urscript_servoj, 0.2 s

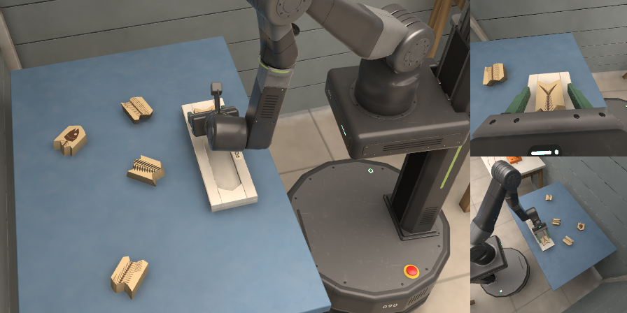R joints -22 61 107 -67 61 -14, 497 -47 54, 8 -83 -55, -99 -10 0, 76. Torso joints 433. Base. Camera 604 971 1112, -11 -63 -77, -99 17 1
servoj([-0.3779, 1.0596, 1.8624, -1.1686, 1.0622, -0.2391])
rq_move(78)
set_torso([0.433])
set_base([0.000, 0.000, 0.0000])

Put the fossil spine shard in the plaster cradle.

servoj([-0.3904, 1.0082, 1.8775, -1.2103, 1.0619, -0.2854])
set_base([0.000, 0.000, 0.0001])
